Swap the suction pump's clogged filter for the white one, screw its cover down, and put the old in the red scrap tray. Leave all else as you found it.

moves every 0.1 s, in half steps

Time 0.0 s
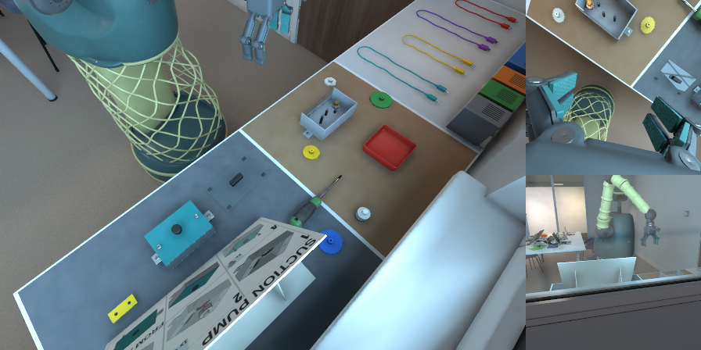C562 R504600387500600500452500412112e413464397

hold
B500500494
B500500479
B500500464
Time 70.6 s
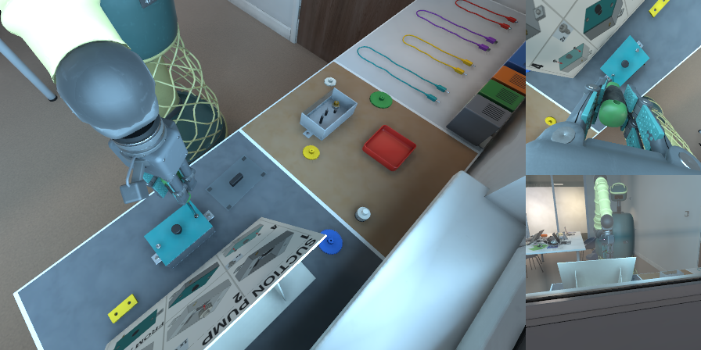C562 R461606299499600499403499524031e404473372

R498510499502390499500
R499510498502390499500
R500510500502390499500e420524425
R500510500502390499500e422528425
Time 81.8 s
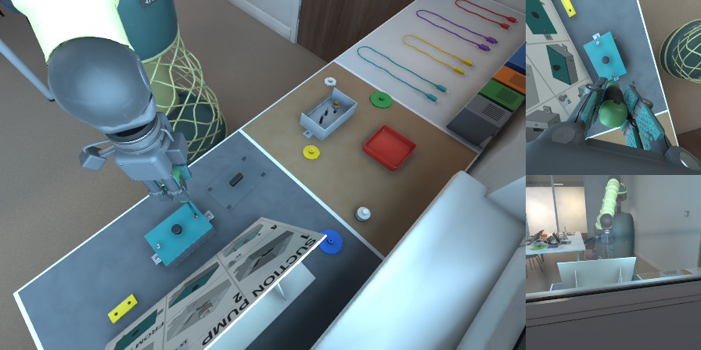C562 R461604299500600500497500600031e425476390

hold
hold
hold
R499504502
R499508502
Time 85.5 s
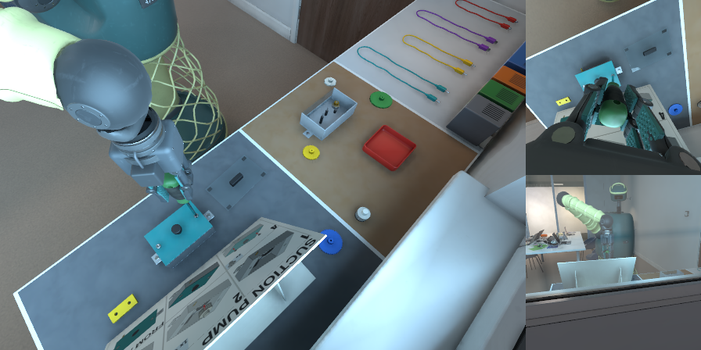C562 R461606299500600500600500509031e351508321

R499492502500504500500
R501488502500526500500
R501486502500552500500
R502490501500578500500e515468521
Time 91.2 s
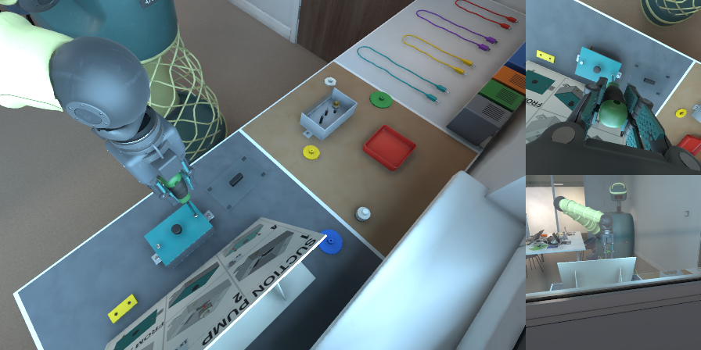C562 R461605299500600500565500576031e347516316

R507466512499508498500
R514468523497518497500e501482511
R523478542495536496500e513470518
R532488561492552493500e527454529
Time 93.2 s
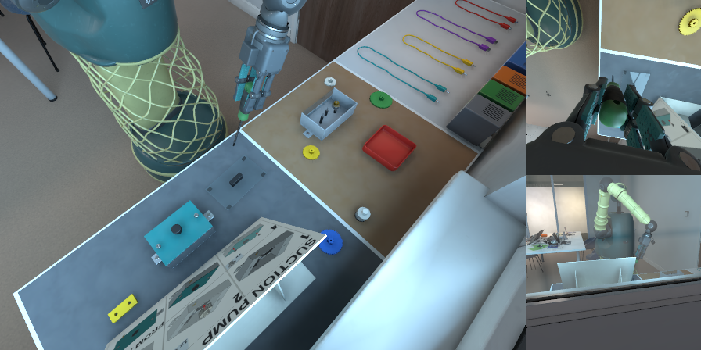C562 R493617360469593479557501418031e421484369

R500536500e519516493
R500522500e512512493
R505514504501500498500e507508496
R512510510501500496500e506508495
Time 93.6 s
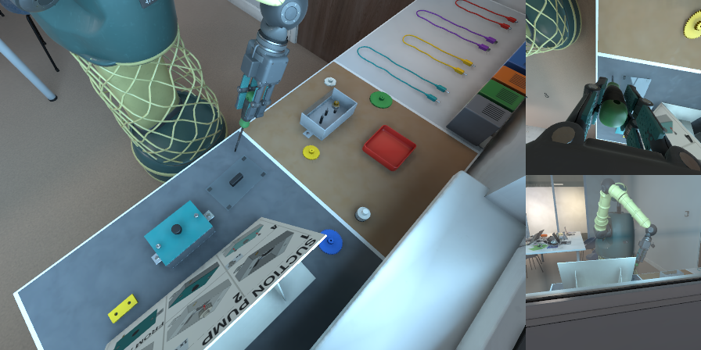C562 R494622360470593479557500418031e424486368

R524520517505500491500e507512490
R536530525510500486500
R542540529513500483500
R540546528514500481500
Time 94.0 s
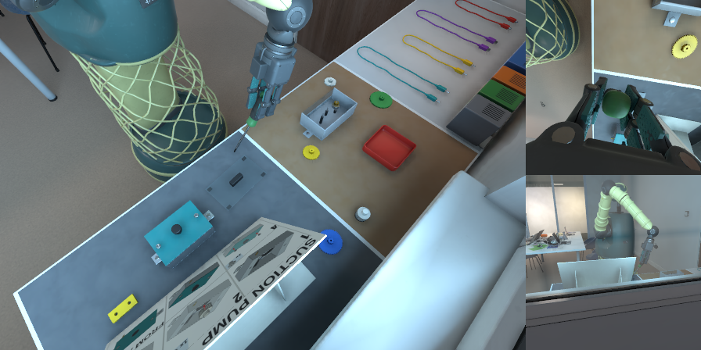C562 R501628365477596485557500418031e427490366

R538550528514500479500
R536552527512500479500
R533556524512500481500
R529560521514500481500
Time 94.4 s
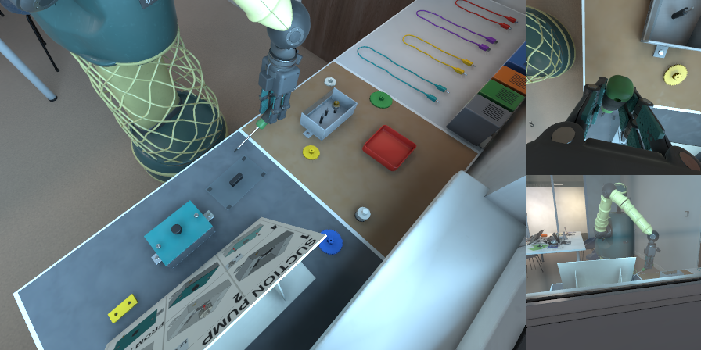C562 R508639370490599493557500418031e431497361

R523560515511500482500e512540466
R516558511508500486500e516538473
R512550510507500492500e518530487
R507540506e518524495
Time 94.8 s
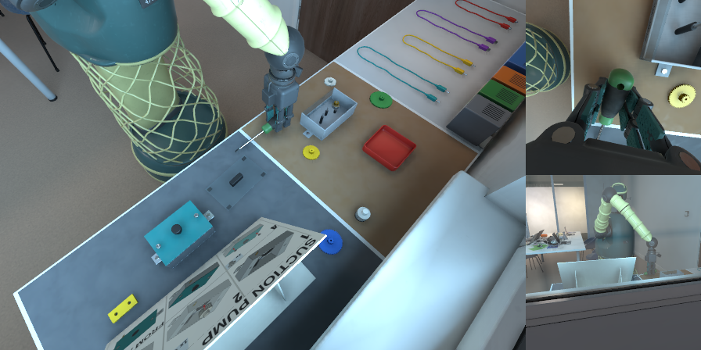C562 R512652373499600500557500418031e435505356

R503526503e513516498
R501516502e509508498
Re502504499
hold
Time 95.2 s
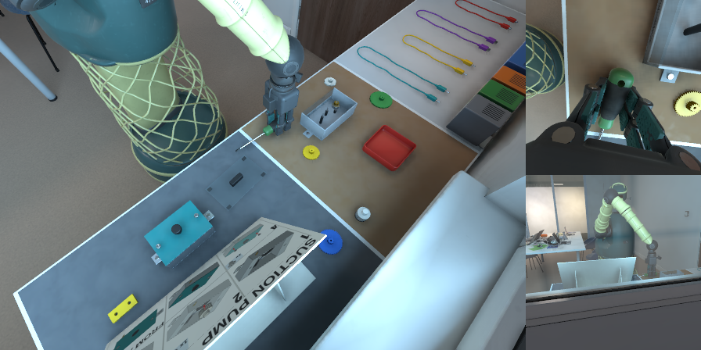C562 R513656373499600500557500418031e437507357

hold
R500500500501500496500
hold
hold
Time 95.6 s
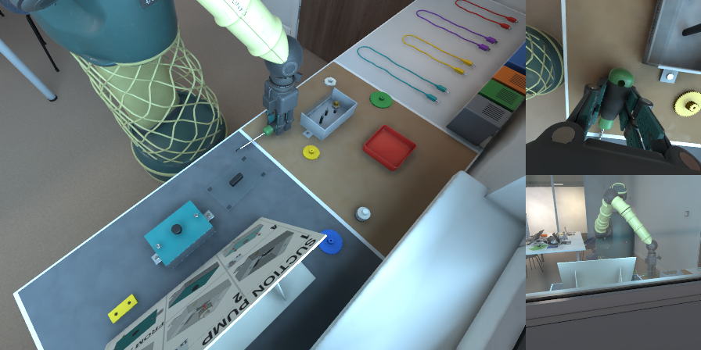C562 R513656373500600500557500418031e437507356

R500498500500498500515
R500498500500500500514
R500498500500500500500
hold
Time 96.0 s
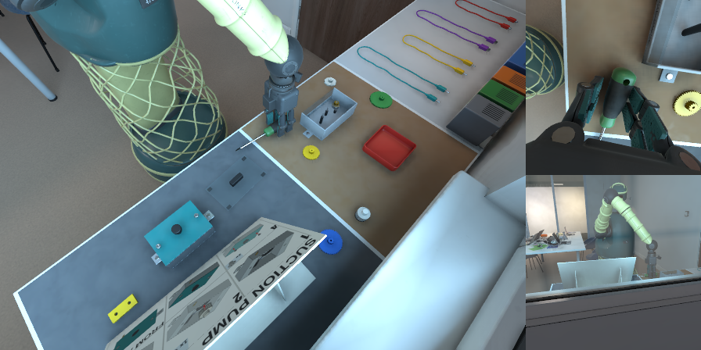C562 R513655373500600500557500418045e437507357

hold
hold
hold
R499494502
R499486502
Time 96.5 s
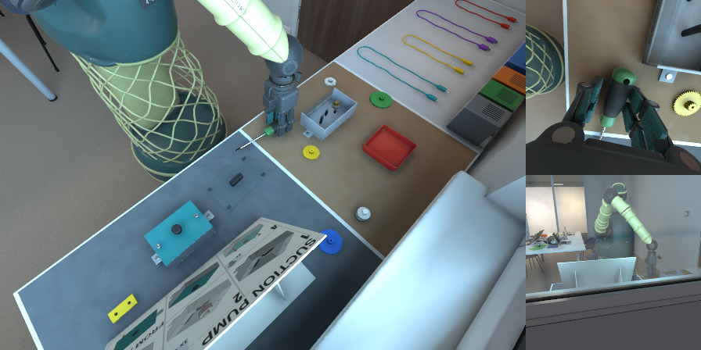C562 R513655373500600500557500418045e437506356

R500472500
R500460500
R500448500
R499442498500502500500
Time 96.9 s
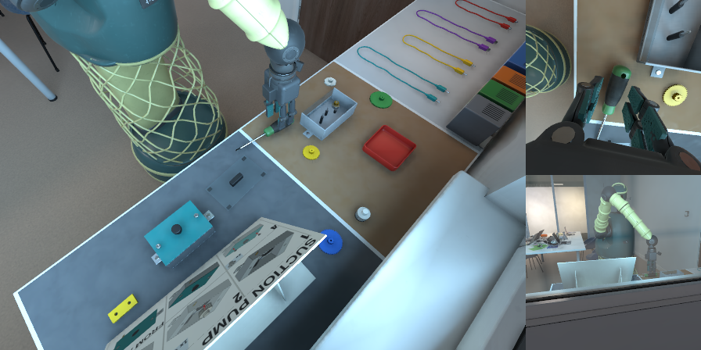C562 R513645373501600500557499418045e432502357

R489442487500508500500
R481450474499514502500e456474487
R469462456499520502500e454478480
R459476440500528500500e451478482
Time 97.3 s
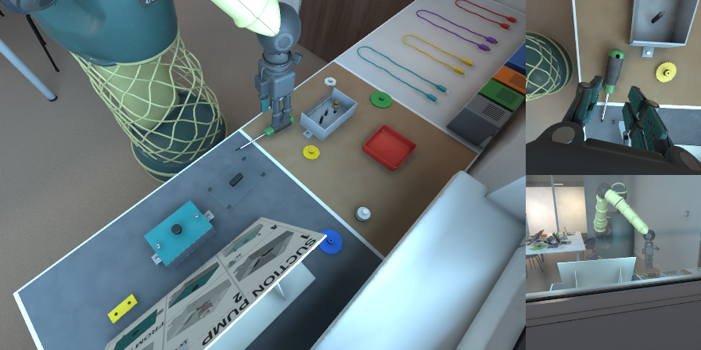C562 R508635366500600499546499411045e423496355

R446488426500536500500e449480483
R438496418502540501500e447482481
R436498413500542500500e449484481
R436498411499544502500
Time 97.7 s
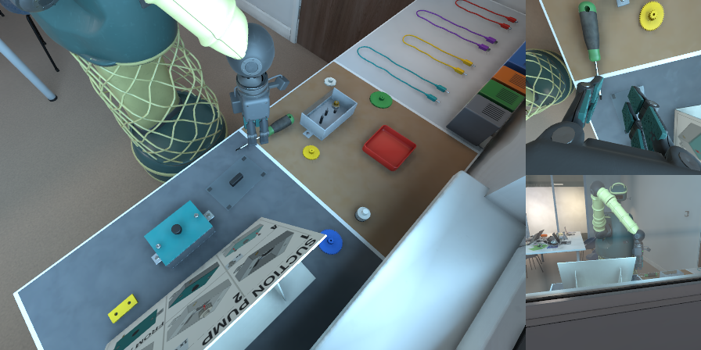C562 R494635348501600500517500402045e411492350

R436500413499544502500
R436500411499542502500
R436500411499542502500
R436498411498544499500e454494485
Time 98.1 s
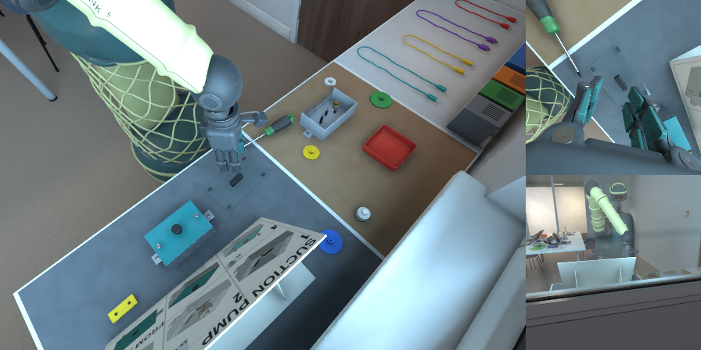C562 R480635329500600501485501401045e401490346

R436498413498544499500e455496483
R434500412499542502500e461498484
R434500410499542502500e464498488
R436500411498544501500e466500488
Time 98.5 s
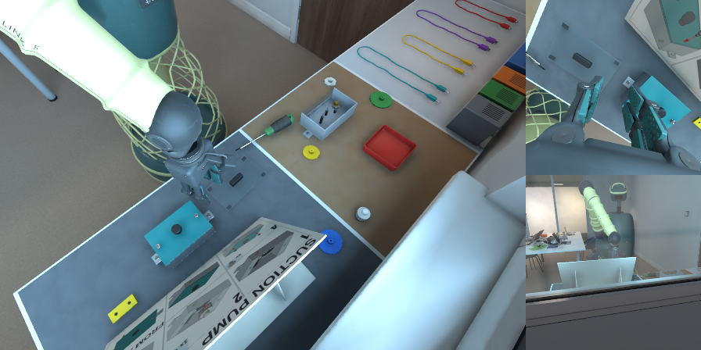C562 R466635309500600501454501411045e391489342

R439500416498542501500
R443500423499538502500
R452502434500532500500
R464502450498524499500
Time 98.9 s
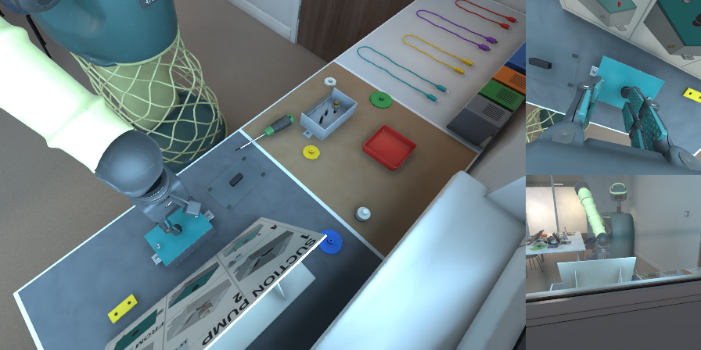C562 R454635294501600501432501427045e384491339

R478504469498516501500
R488502484
R497502495499504502500
R499500498500502500500
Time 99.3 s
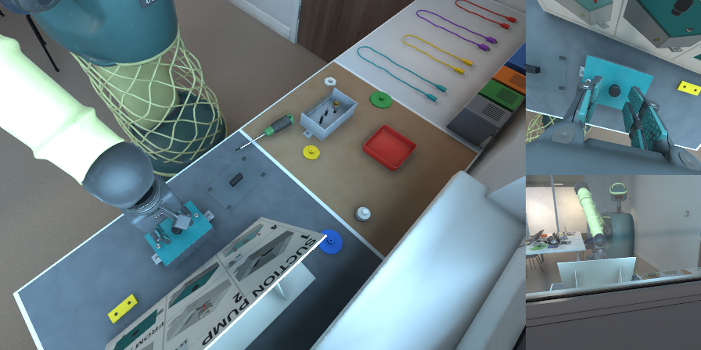C562 R452636290500600500427500431045e384491338

hold
hold
hold
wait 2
R501498502
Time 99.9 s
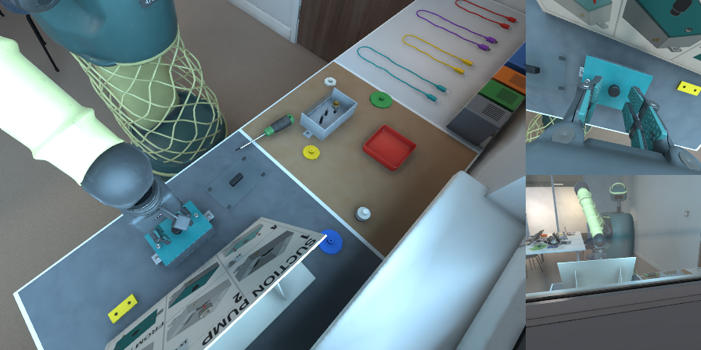C562 R452636290500600500427500431045e384491338

hold
hold
hold
R499504502500500500495
R499510502
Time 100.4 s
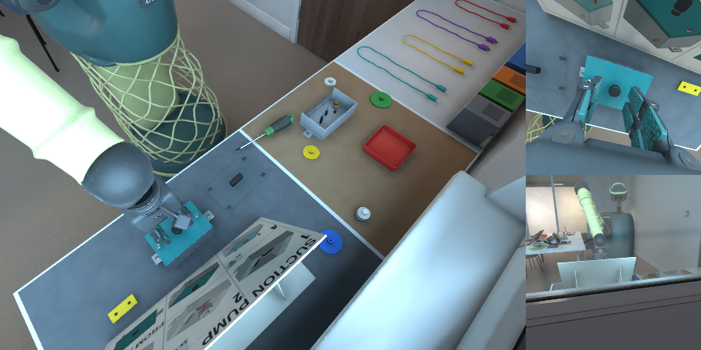C562 R452636290500600500427500431041e384491338

R500518500
R498524499
R498526499
R500524500
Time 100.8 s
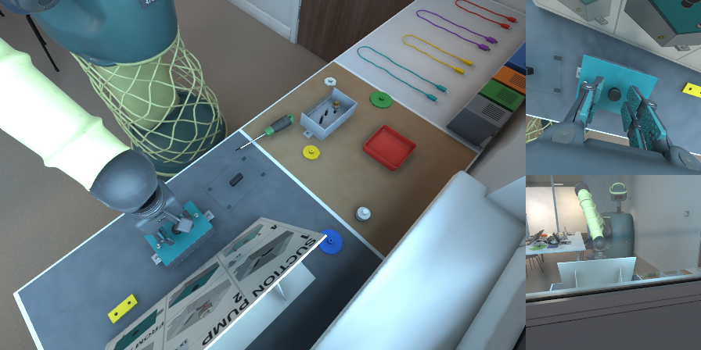C562 R451641290500600500427500431040e386494336

R500516500
R499508502
hold
hold
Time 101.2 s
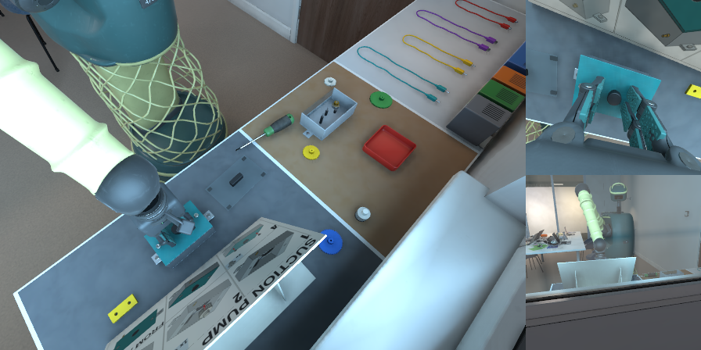C562 R451643290500600500427500431040e387495336

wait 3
R502504501500500500460
R502506501
R500504500
hold
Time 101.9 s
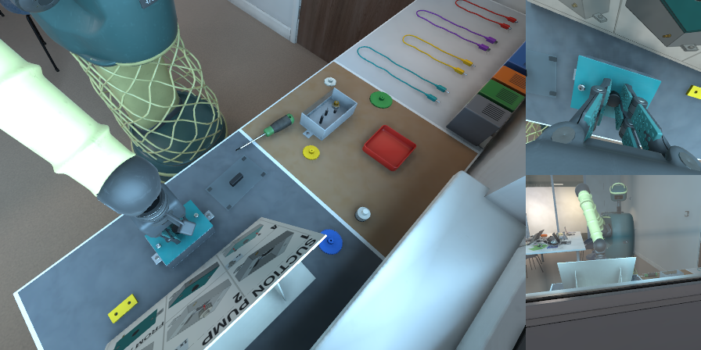C562 R452644290500600500427500431018e388495335

hold
R499498502
R499496502
R499492502
R500488500e492496500
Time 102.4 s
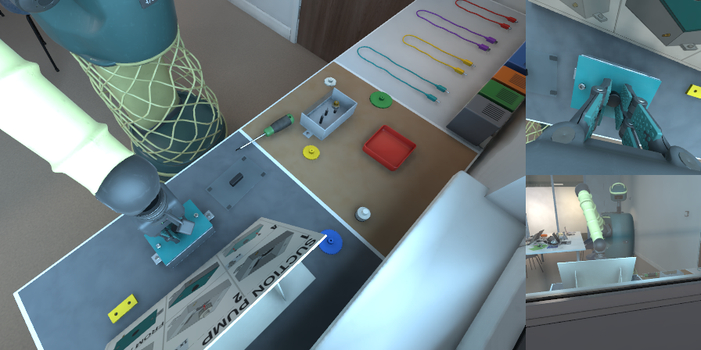C562 R451643290500600500427500431018e387495335

R502488501e492496500
R502488501e493496502
R499488502
R499488502
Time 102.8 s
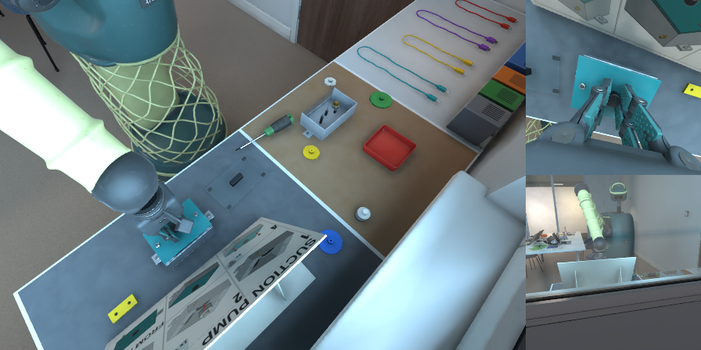C562 R451641290500600500427500431018e386494336

R500490500
R502494501
hold
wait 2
R498496499
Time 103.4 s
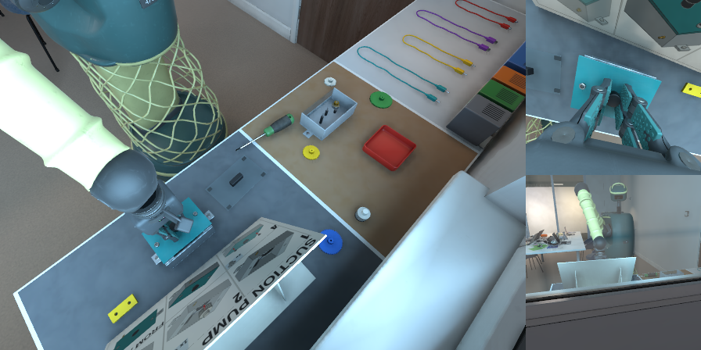C562 R452640290500600500427500431018e385493336

R492492498
R479488492
R463488485
R445490476
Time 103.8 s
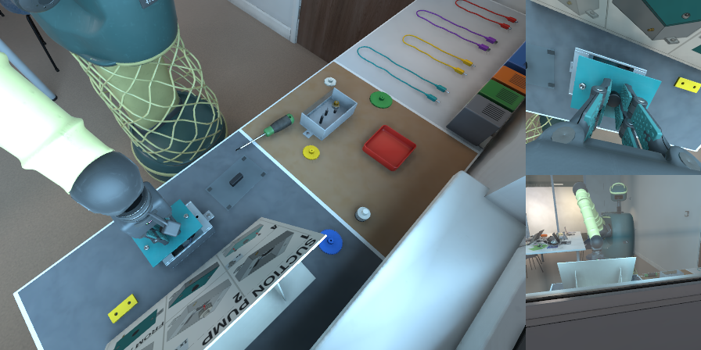C562 R446638288500600500427500431018e381492336

R430490467
R416492461e432498489
R408496459e426502489
R407502461e431506488
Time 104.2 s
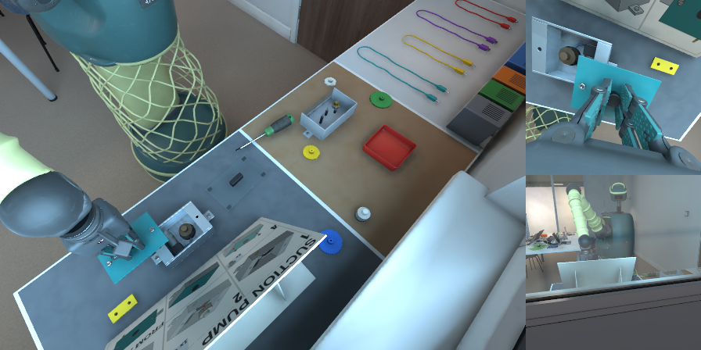C562 R427638279501600501427501431018e367492334

R413508462e441508489
R430518469e458512488
R447528476e475518485
R467540486e495522482
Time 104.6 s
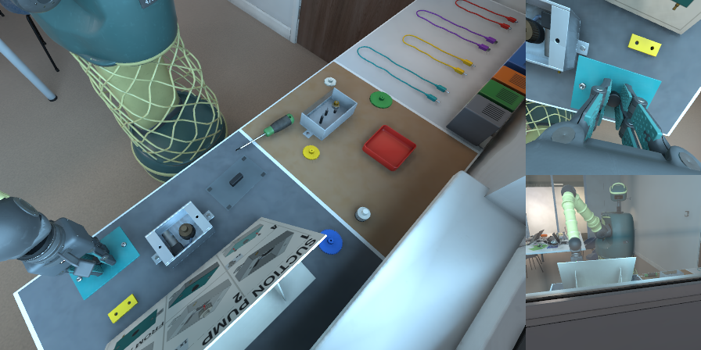C562 R413643273500600501428501431018e356495330

R483548493e506524479
R492548498498500501500e514524479
R498538499e515520484
R501524502
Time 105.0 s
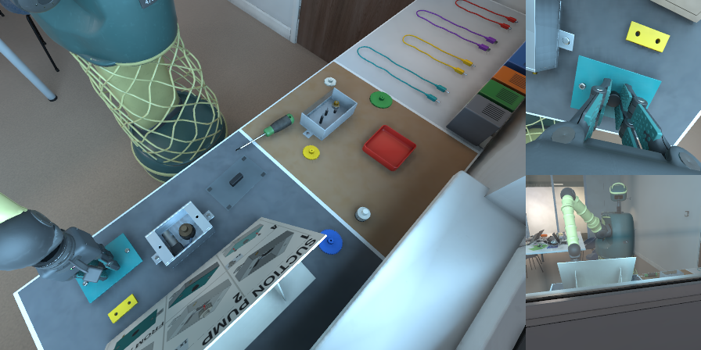C562 R411653272500600500428500431018e358501326

R501512502
R501504502
hold
hold
hold
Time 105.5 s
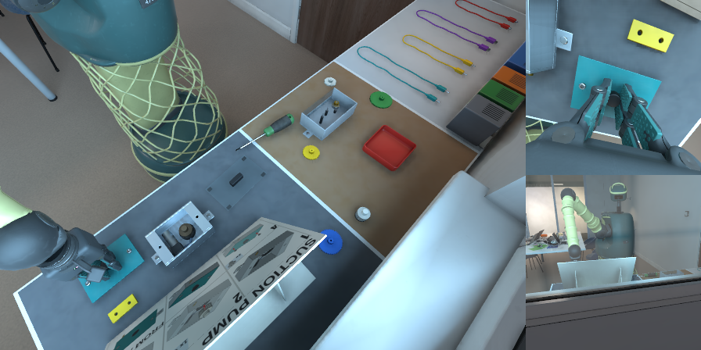C562 R411654272500600500428500431018e359502325

R500502500
R500508500
R499510502
R501510502
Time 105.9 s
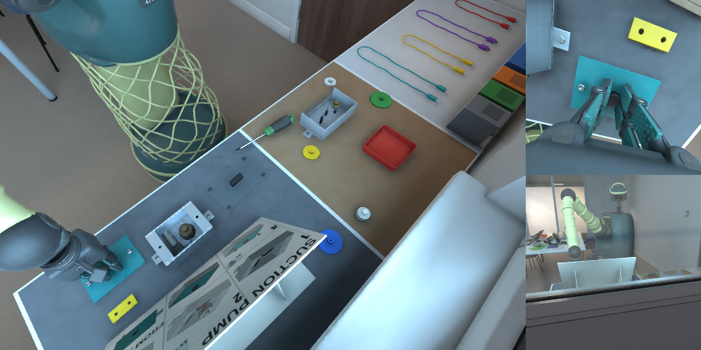C562 R411656272500600500428500431018e360502325

R501508502
R499498502
hold
hold
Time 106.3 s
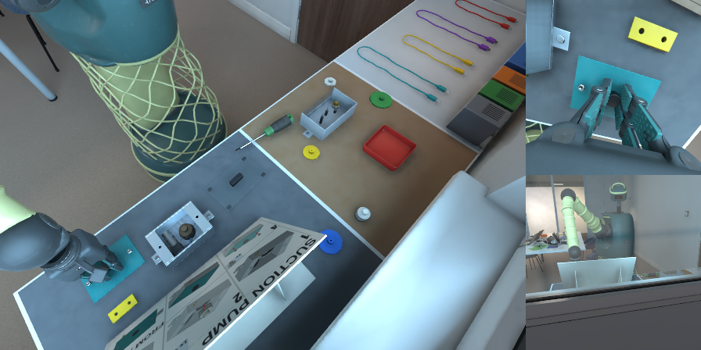C562 R411656272500600500428500431018e360503324

hold
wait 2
R502496501500500500522
hold
hold
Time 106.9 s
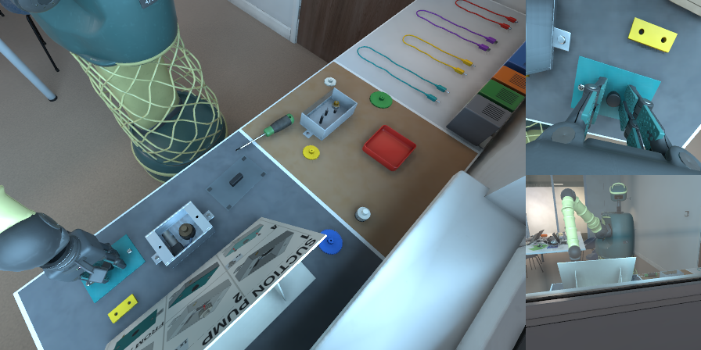C562 R411655272500600500428500431040e360503325

hold
R499498502
hold
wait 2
R500492500
